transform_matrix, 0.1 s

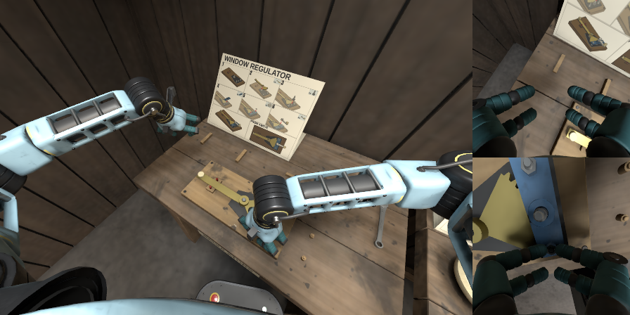R 291 -27 841, 0 -1 -100, -60 -80 0, 9, tips 19 -12 109, 19 13 109, -19 11 109, -19 -12 109. L 561 267 945, 49 -4 -87, 6 -99 8, 40, tips 19 28 112, 19 -28 112, -19 -28 112, -19 28 112. Base. Camera 128 14 1369, 62 10 -77, 17 -99 0
right matrix: 0.800 -0.600 0.003 0.291 -0.600 -0.800 -0.006 -0.027 0.006 0.003 -1.000 0.841; gripper: 0.009; thumb: 0.019 -0.012 0.109; index: 0.019 0.013 0.109; middle: -0.019 0.011 0.109; ring: -0.019 -0.012 0.109
left matrix: 0.868 0.060 0.492 0.561 0.092 -0.995 -0.041 0.267 0.487 0.081 -0.870 0.945; gripper: 0.040; thumb: 0.019 0.028 0.112; index: 0.019 -0.028 0.112; middle: -0.019 -0.028 0.112; ring: -0.019 0.028 0.112
base: 0.000 0.000 0.000

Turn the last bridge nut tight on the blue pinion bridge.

right matrix: 0.295 -0.956 -0.002 0.300 -0.956 -0.295 -0.008 -0.021 0.007 0.004 -1.000 0.839; gripper: 0.006; thumb: 0.019 -0.010 0.109; index: 0.019 0.011 0.110
left matrix: 0.869 0.060 0.492 0.562 0.092 -0.995 -0.041 0.267 0.487 0.080 -0.870 0.945; thumb: 0.019 0.029 0.112; index: 0.019 -0.028 0.113; middle: -0.019 -0.029 0.113; ring: -0.019 0.029 0.112
base: 0.000 0.000 0.001
